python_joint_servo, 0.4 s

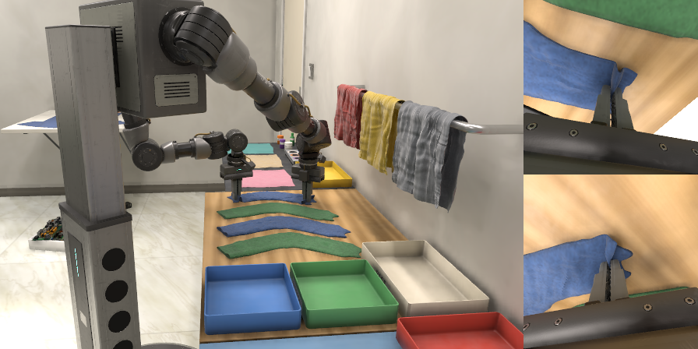R joints 54 -7 -32 19 -48 -61 49, 615 -86 14, 0 -1 -100, 35 -94 1, 3. L joints 8 -4 -22 92 -5 -102 -78, 434 97 15, 0 0 -100, -97 25 0, 4. Torso joints 854. Base. Camera -502 -1111 537, 63 72 -28, 75 -66 1
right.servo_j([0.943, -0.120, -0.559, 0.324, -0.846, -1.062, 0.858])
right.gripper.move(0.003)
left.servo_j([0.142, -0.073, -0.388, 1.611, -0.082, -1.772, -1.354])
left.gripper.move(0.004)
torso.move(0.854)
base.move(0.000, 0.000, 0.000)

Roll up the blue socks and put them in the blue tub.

right.servo_j([1.057, -0.176, -0.741, 0.088, -0.896, -0.837, 0.937])
right.gripper.move(0.002)
left.servo_j([0.145, -0.075, -0.385, 1.619, -0.082, -1.783, -1.356])
left.gripper.move(0.003)
